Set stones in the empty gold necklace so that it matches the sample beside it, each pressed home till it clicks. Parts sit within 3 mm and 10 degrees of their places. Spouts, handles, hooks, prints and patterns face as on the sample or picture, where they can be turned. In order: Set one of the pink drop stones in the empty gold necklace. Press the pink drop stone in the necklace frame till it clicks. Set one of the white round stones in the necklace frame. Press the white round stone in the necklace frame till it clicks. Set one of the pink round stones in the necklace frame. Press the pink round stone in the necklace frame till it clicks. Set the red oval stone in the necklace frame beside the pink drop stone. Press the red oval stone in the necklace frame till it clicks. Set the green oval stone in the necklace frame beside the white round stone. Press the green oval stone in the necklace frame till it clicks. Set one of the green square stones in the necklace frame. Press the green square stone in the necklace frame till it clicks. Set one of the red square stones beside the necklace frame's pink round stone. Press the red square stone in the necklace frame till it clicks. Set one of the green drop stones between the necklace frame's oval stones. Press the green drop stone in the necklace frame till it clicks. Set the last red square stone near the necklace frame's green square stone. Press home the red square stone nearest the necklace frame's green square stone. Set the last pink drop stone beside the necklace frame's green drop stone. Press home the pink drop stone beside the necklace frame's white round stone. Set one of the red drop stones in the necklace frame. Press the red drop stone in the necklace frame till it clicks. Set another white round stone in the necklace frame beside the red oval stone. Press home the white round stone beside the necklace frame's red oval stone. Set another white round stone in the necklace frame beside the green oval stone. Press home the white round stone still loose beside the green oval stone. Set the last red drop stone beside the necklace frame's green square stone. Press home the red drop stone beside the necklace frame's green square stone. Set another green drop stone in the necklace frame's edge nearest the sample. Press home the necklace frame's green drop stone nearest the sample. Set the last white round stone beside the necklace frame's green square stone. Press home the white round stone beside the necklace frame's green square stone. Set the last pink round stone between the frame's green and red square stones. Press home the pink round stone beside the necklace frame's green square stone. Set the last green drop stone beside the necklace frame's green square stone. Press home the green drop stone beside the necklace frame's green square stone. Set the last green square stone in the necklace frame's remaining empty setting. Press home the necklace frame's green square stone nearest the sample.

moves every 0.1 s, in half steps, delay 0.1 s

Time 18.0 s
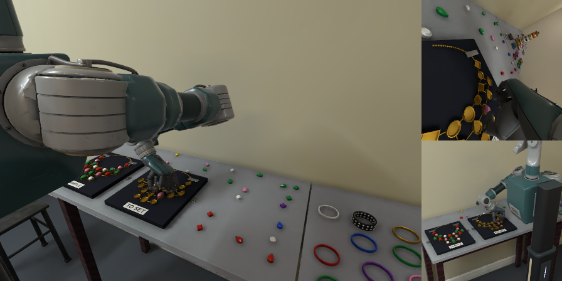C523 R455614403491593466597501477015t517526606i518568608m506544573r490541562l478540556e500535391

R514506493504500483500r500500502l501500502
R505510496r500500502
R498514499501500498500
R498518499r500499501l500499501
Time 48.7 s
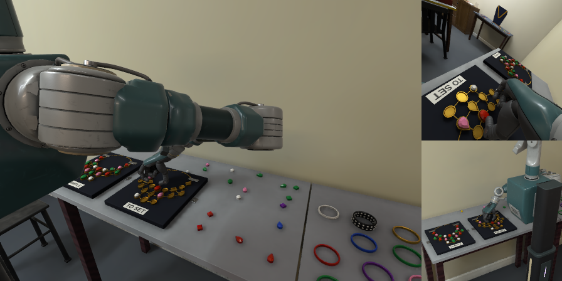C523 R445613417490599486404494526023t512519612i517571608m507544574r490540566l479539559e526542364

R611496518519484494500t504504495e529494454
R624498524519482494500t504504496e526496455
R623500525519482494500e520496463
R625500527520482492500e516496470
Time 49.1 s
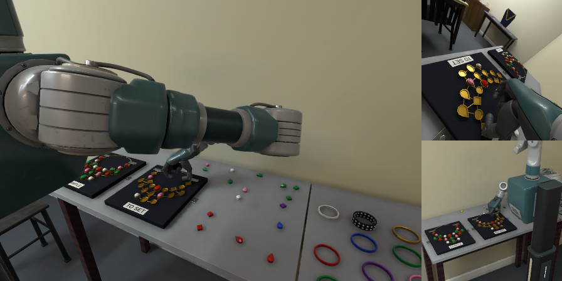C523 R469613421495600498401495515019t516523607i517570608m507544574r490540566l479539559e532541355

R624502524520480492500e512498475
R624512524521480495500e506506480
R622522523521482495500e501512488
R614528522519484496500e496516499
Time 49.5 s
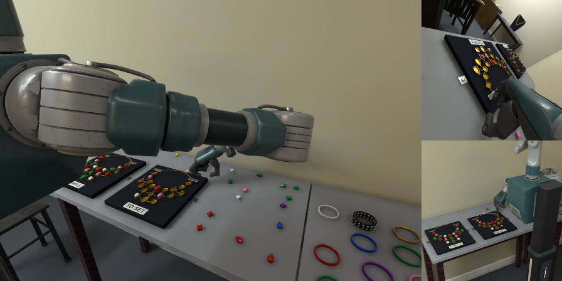C523 R494614427497599512400497501019t517523606i517570608m507544574r490540566l479539559e534540350

R597526520517486497500
R569524513514488497500
R545516509509492497500
R521508505
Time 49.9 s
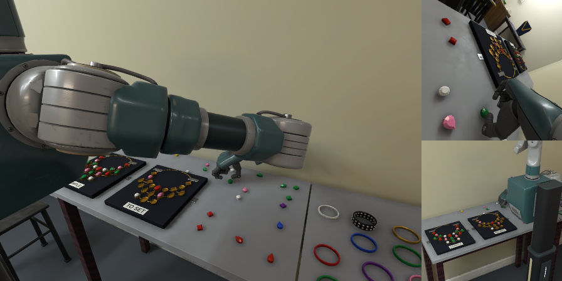C523 R513619431497597523400499492019t517523606i517570608m507544574r490540566l479539559e533544350

hold
R498500499
hold
R498498499500502500500
R498500499500510500500
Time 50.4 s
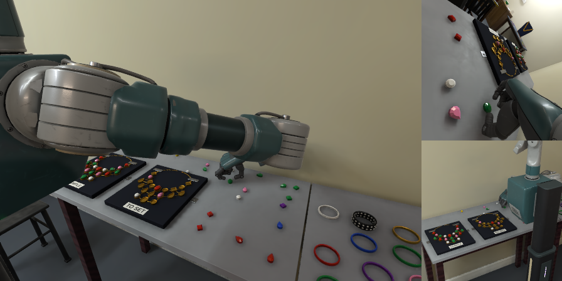C523 R515620431498597523400500491019t517523606i517570608m507544574r490540566l479539559e533544351

R497500498500520500500
R497500498498526499500
R497500498500528500500
R498500499500530500500
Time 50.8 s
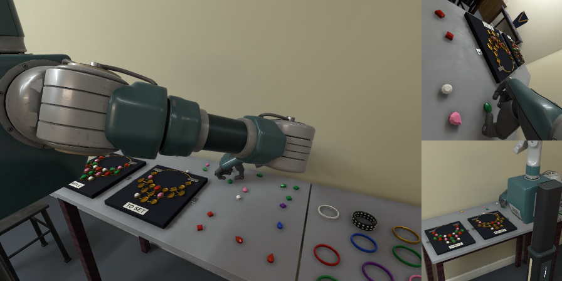C523 R515620431501597523400500505019t517523606i517570608m507544574r490540566l479539559e534544348

R498502499500530500500e509494480
R498500499501520498500
hold
hold
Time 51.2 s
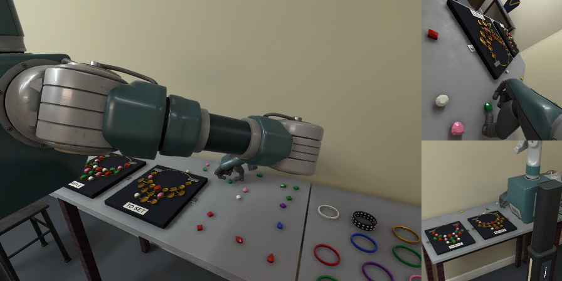C523 R515621431505597523402500522019t517523606i517570608m507544574r490540566l479539559e536543343

R497498501500500500500
R497500501t500501500i500497500
R497506498t500503500i500495500
R497512498t500503500i500495500
R498512499t501504500i501495500
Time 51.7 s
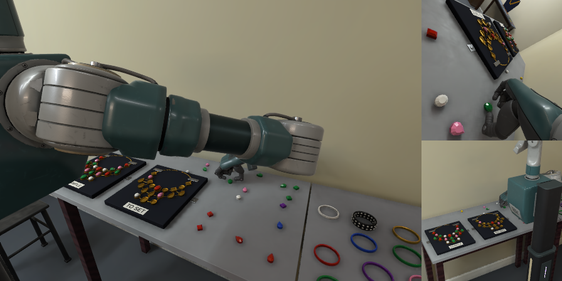C523 R515621431505597523402500522016t517524606i517568608m507544574r490540566l479539559e536543343

Ri501495500
Rt501503500i501495500
Rt500503500i500495500
Rt499503500i500495500
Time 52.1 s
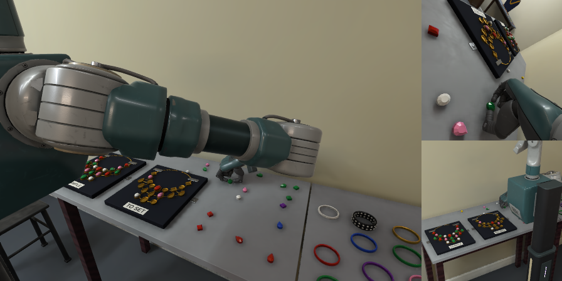C523 R515623431505597523402500522009t518529607i518562608m507544574r490540566l479539559e535544344

Rt500503500i501495500
Rt500500499i500498499
Rt501503497i501496497m500500499r500500498l500500499
Rt501506497i501494496m500500497r500500497l500500497
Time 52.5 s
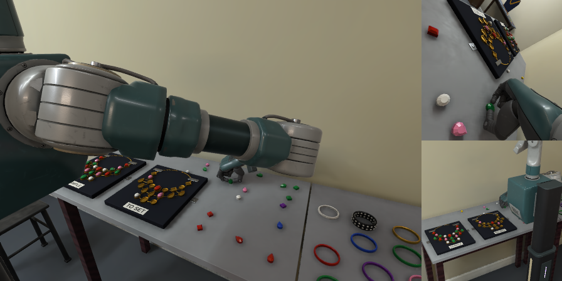C523 R515623431505597523402500522007t518530607i518559609m507544574r490540566l479539559e536544344

R497486498t500506497l501500497
R492470497m500500497r500500497
R473460489m500500497r500500497l501501498
R447462478500502500500m500500497l500500498
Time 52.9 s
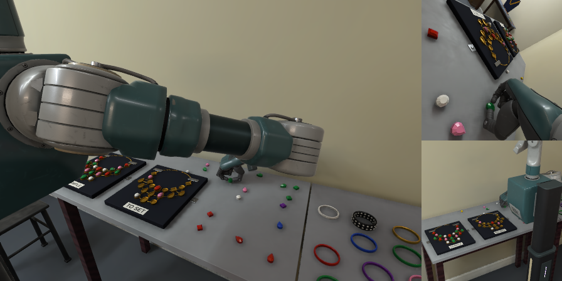C523 R515620431505597523402500522006t518531607i518560609m507544571r490540563l479539556e536543343

R417468465m500500497r500500497l500500498e514476476
R397474456500502500500m500500497l500500498
R386480454m500500497r500501497l500501498
R384486453500502500500
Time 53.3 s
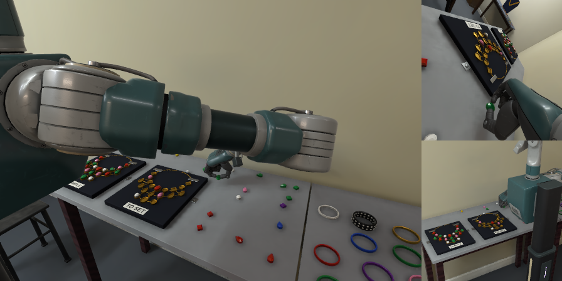C523 R501614425506597523403500523006t518531607i518560609m507544567r490540560l479540554e539538338

R384490453m500501497r500501498l500501498
R384492453499502502500e499492512
R384496453499502502500
R384498453r500501499l500501499
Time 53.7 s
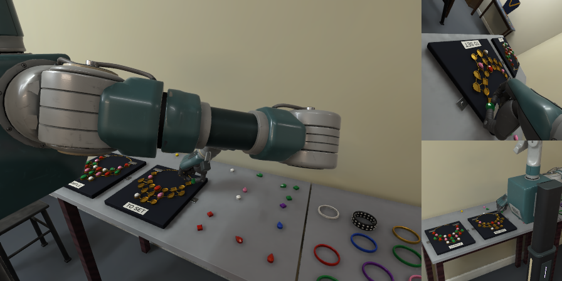C523 R478612416506597523403501524006t518531607i518560609m507545563r490541557l478541551e539537337

R384500450500502500500
R386502451500504500500
R397504456r499501499
R411508464
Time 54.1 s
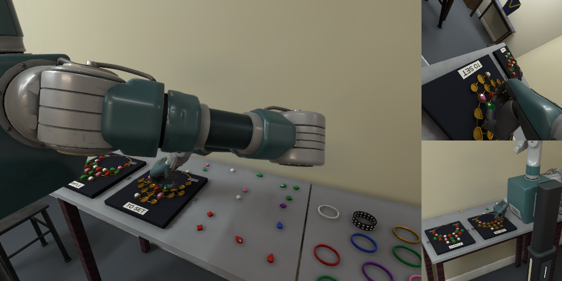C523 R455612406507597522403501526006t518531607i518560609m507545563r490542556l478542551e537541343

R434512472
R455514481500502500500
R477510491
R491504496
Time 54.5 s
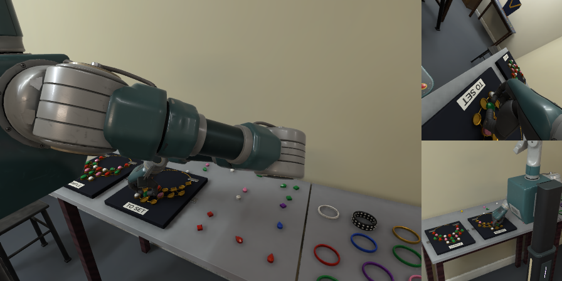C523 R441614400507597522404501527006t518531607i518560609m507545563r489543556l478542550e532550348

hold
hold
R498500499500510500500
R498500499500522500500
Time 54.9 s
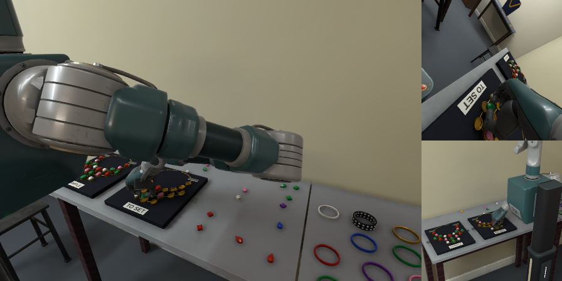C523 R440614400507597522404501528006t518531607i518560609m507545563r489543556l478542550e531551348

R497500498500530500500
R497500498500530500500
R497502498500528500500
R497502498500528500500
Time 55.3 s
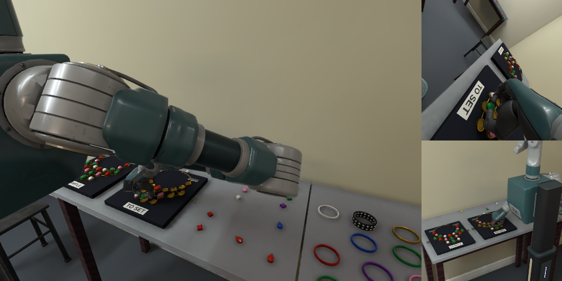C523 R440614400511597520411501546006t518531607i518560609m507545563r489543556l478542550e530557344

R497506498501526498500
R497510498501522498500
R498512499501514498500
R497510501
